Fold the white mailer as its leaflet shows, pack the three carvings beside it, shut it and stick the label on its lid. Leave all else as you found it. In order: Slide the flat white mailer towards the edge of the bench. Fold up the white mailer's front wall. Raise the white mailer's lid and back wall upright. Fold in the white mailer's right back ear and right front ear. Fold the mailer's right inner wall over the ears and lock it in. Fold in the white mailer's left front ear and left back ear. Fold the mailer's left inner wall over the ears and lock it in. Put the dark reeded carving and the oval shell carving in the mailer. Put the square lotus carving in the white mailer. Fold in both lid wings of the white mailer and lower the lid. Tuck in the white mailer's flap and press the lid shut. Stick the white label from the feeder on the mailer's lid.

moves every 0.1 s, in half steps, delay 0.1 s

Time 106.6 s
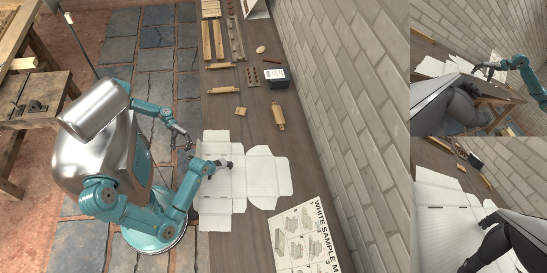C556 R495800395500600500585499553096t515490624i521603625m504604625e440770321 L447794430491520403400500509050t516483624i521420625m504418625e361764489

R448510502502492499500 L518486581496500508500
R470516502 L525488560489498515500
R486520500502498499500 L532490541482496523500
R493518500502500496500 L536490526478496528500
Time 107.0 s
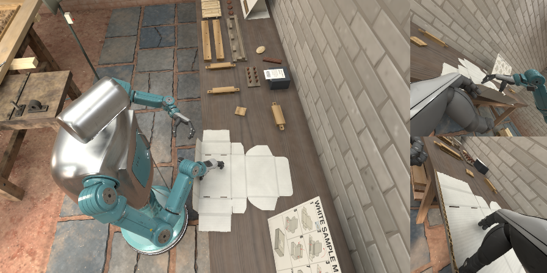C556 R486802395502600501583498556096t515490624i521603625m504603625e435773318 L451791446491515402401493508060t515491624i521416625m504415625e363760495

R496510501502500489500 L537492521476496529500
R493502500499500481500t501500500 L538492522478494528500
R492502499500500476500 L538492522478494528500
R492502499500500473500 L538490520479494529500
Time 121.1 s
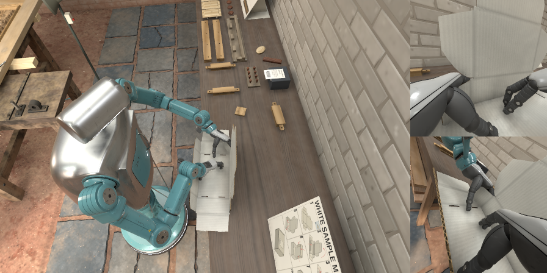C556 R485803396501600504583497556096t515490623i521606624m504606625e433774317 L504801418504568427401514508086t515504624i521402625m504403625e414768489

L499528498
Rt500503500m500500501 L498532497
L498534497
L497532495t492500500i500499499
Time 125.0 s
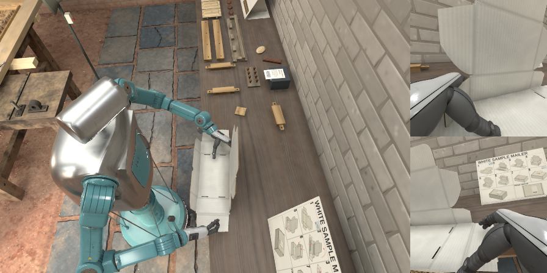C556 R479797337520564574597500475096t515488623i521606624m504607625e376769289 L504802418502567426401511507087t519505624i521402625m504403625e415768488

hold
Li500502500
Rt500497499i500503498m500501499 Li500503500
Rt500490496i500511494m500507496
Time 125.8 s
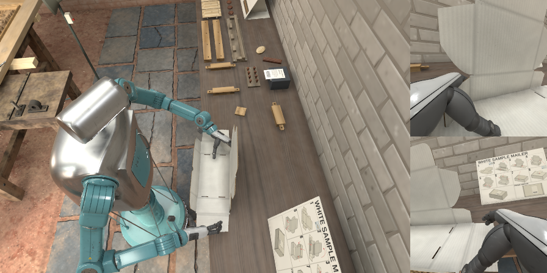C556 R479797337520564574597500475096t515469612i521624613m504621616e376769289 L504802418502567426401511507086t519504624i521403626m504403625e415768488

Rt499497496i500504496
hold
hold
Re504492485
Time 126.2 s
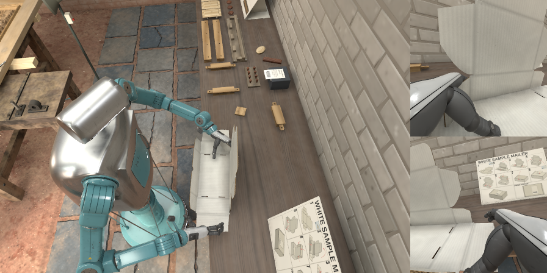C556 R479797337520564574597500475096t515464606i521629607m504630609e376769289 L504802418502567426401511507087t519505624i521403626m504403625e415768488

Re511478463 Li500500499
Re516468450 Lt471491497
Re519466450 Li500499500
Re517470459 Li500499500
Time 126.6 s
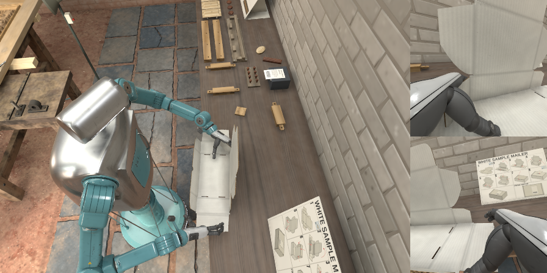C556 R479797337520564574597500475096t515464606i521630607m504631609e378765283 L504802418502567426401511507086t519504624i521404625m504403625e415768488

hold
hold
hold
R505512514
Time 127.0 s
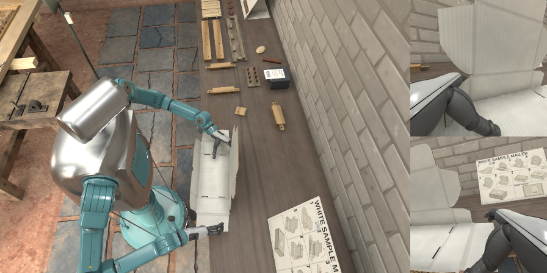C556 R479797337520564574597500475096t515464606i521630607m504631609e380761277 L504802418502567426401511507087t520504625i521403625m504403625e415768488

R506522530498502501500 Li500500501
R509518548
R512508555 Lt472491497
R525502539
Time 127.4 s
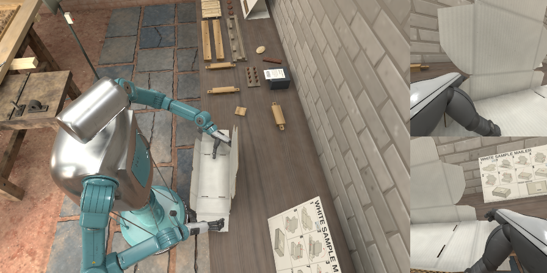C556 R480800344520564574597500474096t515464606i521630607m504631609e380767284 L504802418502567426401511507087t520504625i521401626m504403625e415768488

R537500518 Li500502500
R545502508500496503500
R546504509500492500500t502500501
R534502513500484500500t502500501
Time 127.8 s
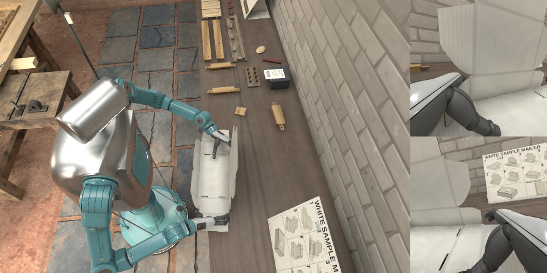C556 R487800348518565574597501476096t514463606i521630607m504631609e387771288 L504802418502567426401511507086t520504625i521403626m504403625e415768488

R519502516500478500500 Lt472491496i501501500
R510502510500484500500
hold
Lt472491497
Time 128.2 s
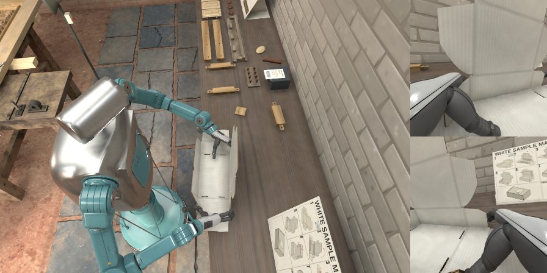C556 R490800350509564576599500488096t516463606i521630607m504631609e397768282 L504802418502567426401511507086t520505624i522404625m504403625e415768488

Rt500501500
R502500503t500503503i500497503m500496503 Li500499500
R500498507498492501500t500509507i500491507m500491507
R500498510498486501500t500512510i500492507m500487510
R497498507500490500500t500511508i501502498m500488509 Lt472491497
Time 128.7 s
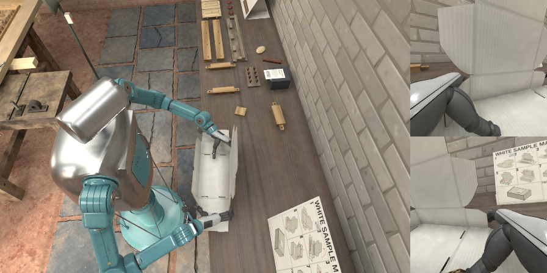C556 R490800350508564576599500490096t515466609i521627610m504627612e398767281 L504802418502567426401511507087t519504624i522403625m504403625e415768488

R497498502500496500500t500509505m500488508 Li499500500
R498498501t500506503m500488507
R501498502t501500501i500495503m500498500
R500498503t501508503i499486508m501495499 Li500501500
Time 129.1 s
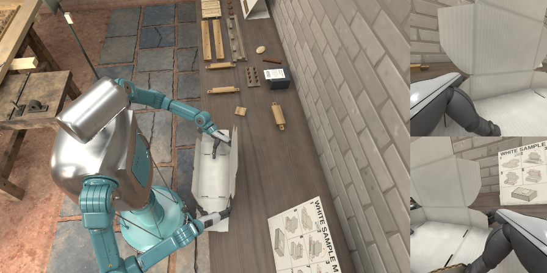C556 R489799351504565576600500495096t514478617i521629608m504613622e400766279 L504802418502567426401511507087t520504624i521402625m504403625e415768488

R500498503t502523507i499478510m501491499
R500498503t503529508i499479508m501488501
R500498503t502524506i500482506m500488503
R500498503t501520502i500484505m500490503 Li501500500
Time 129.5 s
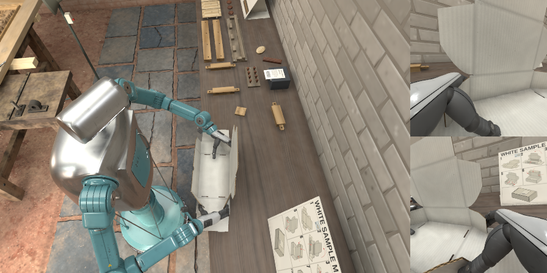C556 R488798351504565576600500495096t516494623i520609618m504605622e400766279 L504802418502567426401511507086t520504624i521403625m504403625e415768488

R501498504t499518500i500480506m500488504
R501498504500498500500t499522499i500475507m500480500
R501500504500496500500t499520500i500478506m500480499
Rt500516496i500482499m500482497 Lt472491498
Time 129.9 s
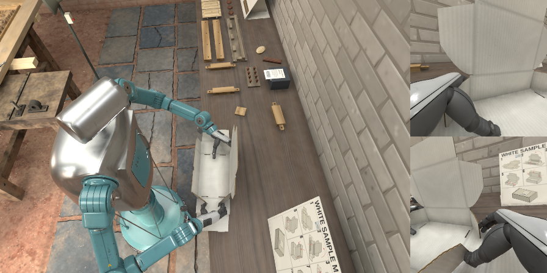C556 R488797352504565576600500495056t515517625i520588625m504589626e399766279 L504802418502567426401511507087t520504624i521403625m504403625e415768488

Rt502511496i500486496m500485499
Rt501495499i500498498m500502502
Rt500474503i501520501m500522503 Lt471490496
Rt499485502i501507501m500506501
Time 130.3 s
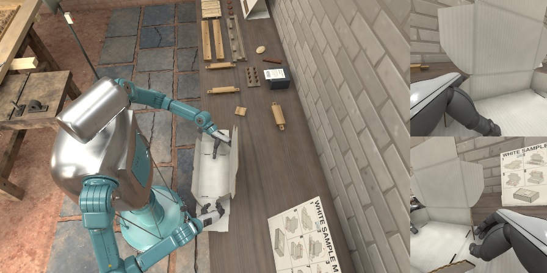C556 R488797352503565576600500496023t516532622i520570625m504570624e400765279 L504802418502567426401511508086t520504625i521403625m504403625e415768488

R502500503t500487500i501508499m500504499 Lt483496499i500502500m500501500
R503500505501498502500t500491499i501507498m500503499 Lt492495501i500505501m500502500
R503500505t500485499i501517498m500513500 Lt494495501
R504500502500498500500t500485500i500520498m500514500 Lt493495501i500501501m500501500
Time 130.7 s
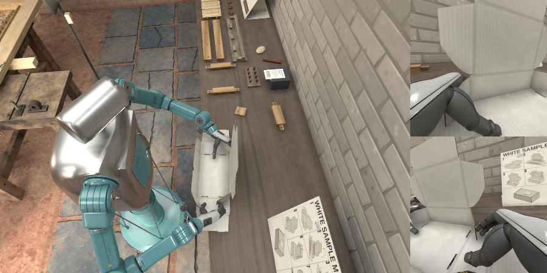C556 R488797353502564577600500497056t515512625i521584625m504582625e400765279 L504803418502568426401511508085t522504625i521405625m504404625e415768489

Ri500516498 Lt491500499i500496499m499498500
Lt488500499i500496499
Ri500502500 L502500499500500500500t487500499
Ri500498501 Lt485499500m499498500
